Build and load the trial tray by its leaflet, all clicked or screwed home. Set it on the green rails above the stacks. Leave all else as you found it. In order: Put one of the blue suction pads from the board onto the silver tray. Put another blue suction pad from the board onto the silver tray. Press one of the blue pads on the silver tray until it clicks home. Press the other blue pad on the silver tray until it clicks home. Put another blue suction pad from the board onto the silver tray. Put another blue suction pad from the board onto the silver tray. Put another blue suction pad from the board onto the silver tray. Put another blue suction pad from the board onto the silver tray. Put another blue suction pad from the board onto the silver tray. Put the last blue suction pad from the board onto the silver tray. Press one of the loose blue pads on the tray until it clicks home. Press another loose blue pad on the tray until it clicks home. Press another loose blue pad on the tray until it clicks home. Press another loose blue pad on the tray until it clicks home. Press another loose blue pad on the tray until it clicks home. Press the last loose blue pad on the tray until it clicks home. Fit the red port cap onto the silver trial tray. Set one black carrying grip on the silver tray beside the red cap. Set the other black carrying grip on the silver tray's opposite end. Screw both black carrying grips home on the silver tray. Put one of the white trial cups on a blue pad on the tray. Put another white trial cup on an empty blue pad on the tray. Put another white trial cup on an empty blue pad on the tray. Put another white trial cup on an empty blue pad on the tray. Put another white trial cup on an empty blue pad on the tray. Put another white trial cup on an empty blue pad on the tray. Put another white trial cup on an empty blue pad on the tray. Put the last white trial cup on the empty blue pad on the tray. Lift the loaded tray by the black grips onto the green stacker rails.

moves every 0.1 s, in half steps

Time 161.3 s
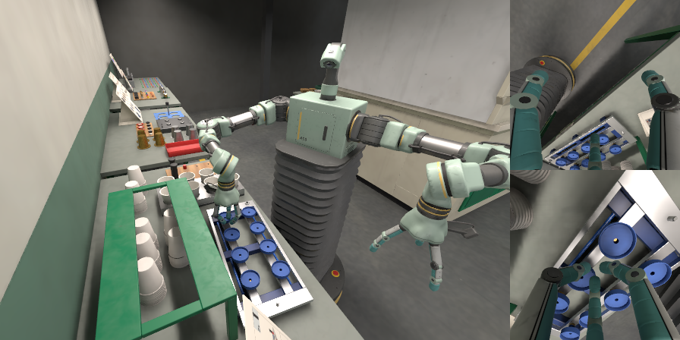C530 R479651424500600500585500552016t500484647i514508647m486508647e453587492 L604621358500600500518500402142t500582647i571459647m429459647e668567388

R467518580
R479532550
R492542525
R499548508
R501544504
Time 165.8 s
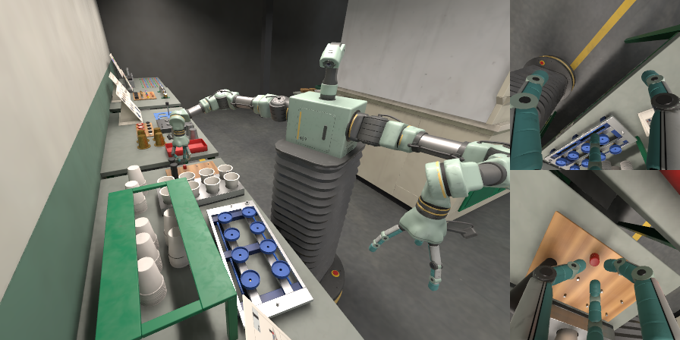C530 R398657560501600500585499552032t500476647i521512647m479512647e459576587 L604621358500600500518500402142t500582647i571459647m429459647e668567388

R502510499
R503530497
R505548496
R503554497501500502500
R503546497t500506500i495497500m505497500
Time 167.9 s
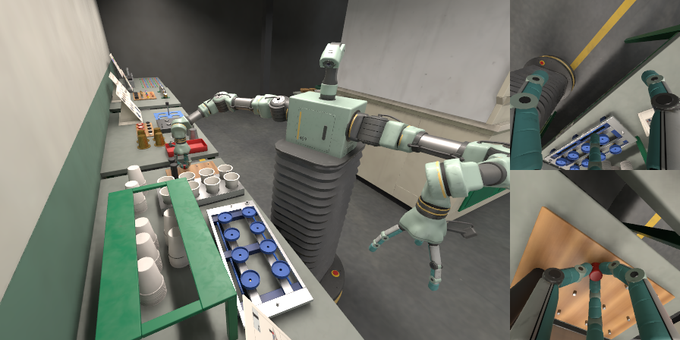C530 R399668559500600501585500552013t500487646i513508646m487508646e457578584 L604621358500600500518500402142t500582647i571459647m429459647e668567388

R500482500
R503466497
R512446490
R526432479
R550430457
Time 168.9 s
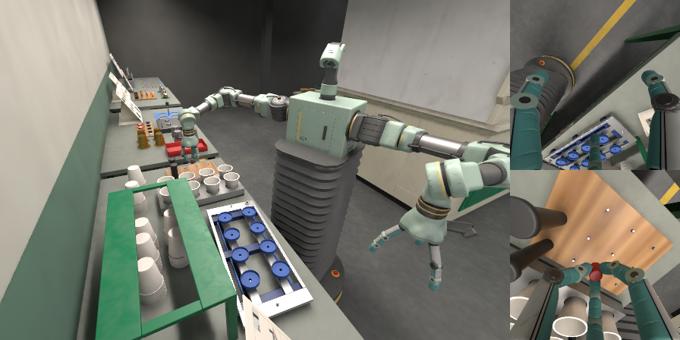C530 R418648541499600501585500552013t500487646i513508646m487508646e463573592 L604621358500600500518500402142t500582647i571459647m429459647e668567388

R598450411
R599454410
R600462407
R601470406i474484481m526486482
R601480406
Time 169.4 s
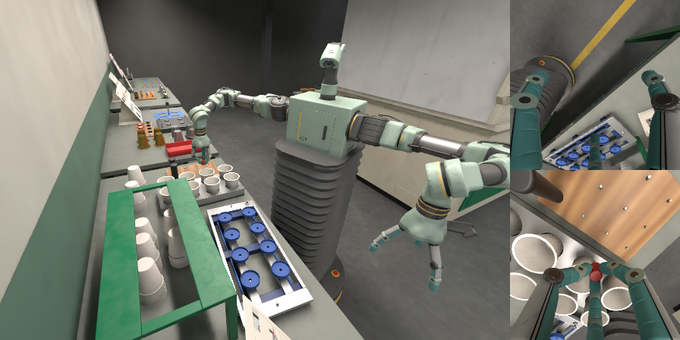C530 R438641522500600501585500552013t500487646i513508647m487508646e461573589 L604621358500600500518500402142t500582647i571459647m429459647e668567388

R604488406e458512439 Le497500500
R604494406e451512426
R604498406e448510413
R604498406e447510399
R604498406e448518385
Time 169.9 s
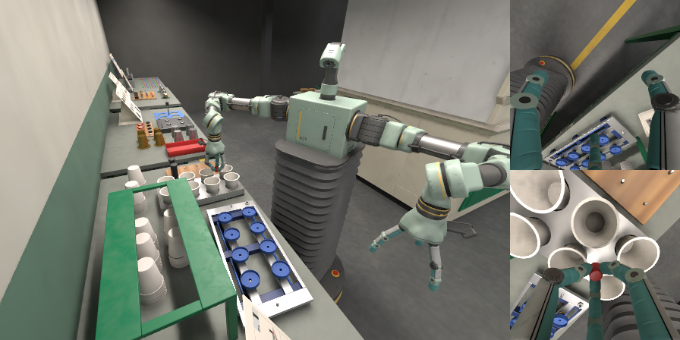C530 R458640503500600501585500552013t500487646i513508647m487508646e452576574 L604621358500600500518500402142t500582647i571459647m429459647e668568388

R604498406e451520372
R604500406e457522357
R604502406
R604504406
R604504406
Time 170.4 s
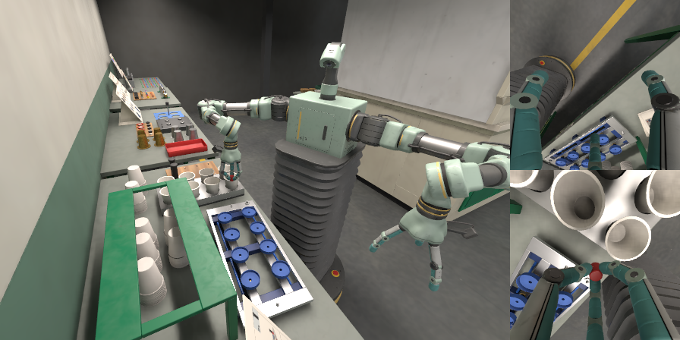C530 R479640483500600501585500552013t500487646i513508647m487508646e443580547 L604621358500600500518500402142t500582647i571459647m429459647e668568388

R602506407
R593504415
R579504429
R553502454
hold
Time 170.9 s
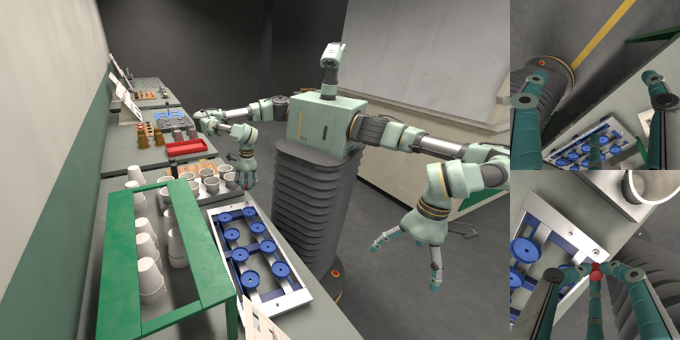C530 R495642468500600501585500552013t500487646i513508647m487508646e444585517 L604621358500600500518500402142t500582647i571459647m429459647e668568388

hold
hold
hold
Ri474484480m527487481
hold
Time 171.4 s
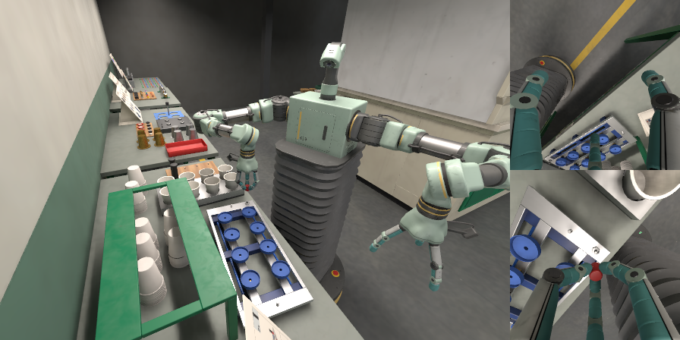C530 R495642468500600501585500552013t500487646i513508646m487508646e445585516 L604621358500600500518500402142t500582647i571459647m429459647e668568388

hold
R498498504
hold
hold
hold
Rm525486482
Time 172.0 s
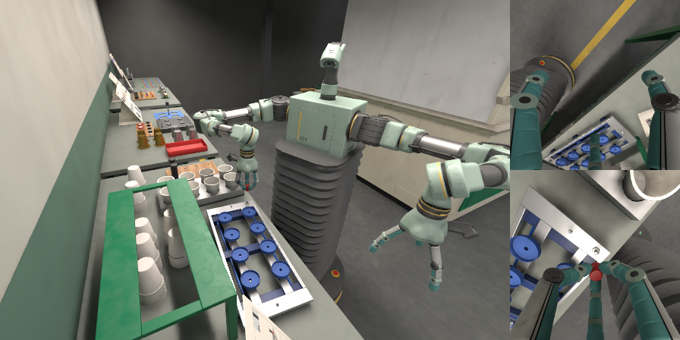C530 R495642468500600501585500552013t500487646i514507647m488508646e445585516 L604621358500600500518500402142t500582647i571459647m429459647e668568388

hold
hold
R500530503
R501560504
R501582504i473486480
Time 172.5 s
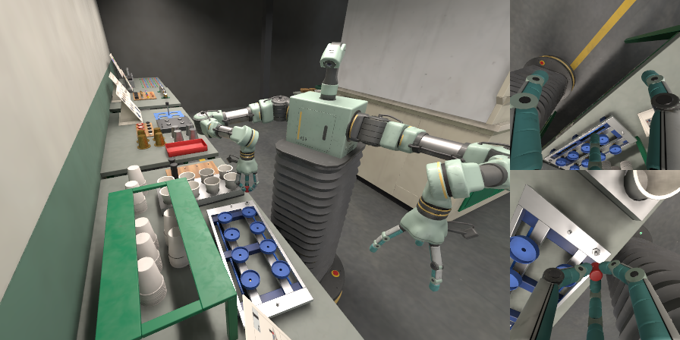C530 R495645468500600501585500552013t500487646i514507646m487508646e445588517 L604621358500600500518500402142t500582647i571459647m429459647e668568388

R501580504
R500562503
R500544503
R500532503
R500524503
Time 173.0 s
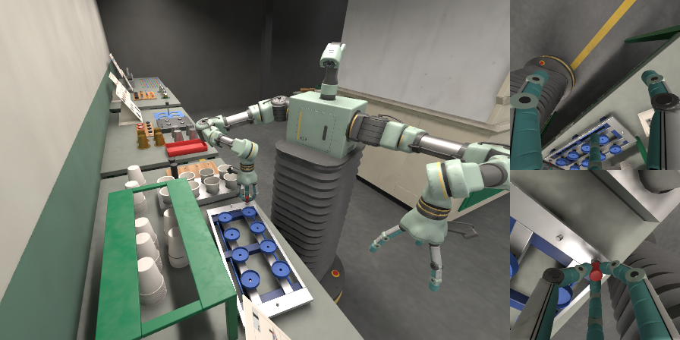C530 R495658468500600501585500552013t500487646i513508646m487508646e446595518 L604621358500600500518500402142t500582647i571459647m429459647e668568388

R500516503
hold
hold
hold
R500506503t500525484i465481471m533481473
R500510503t500527482i464480468m534480470
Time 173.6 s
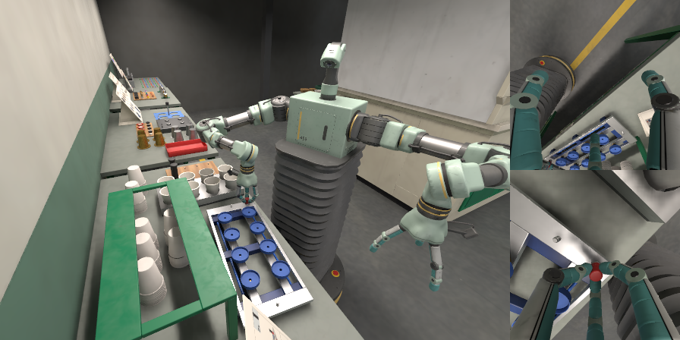C530 R495660468500600500585500552013t500487646i513508646m488508646e447597518 L604621358500600500518500402142t500582647i571459647m429459647e668567388

R500514503i464480467
R500516503
hold
hold
R500508503t500528481i465479470m534480471
R500504503
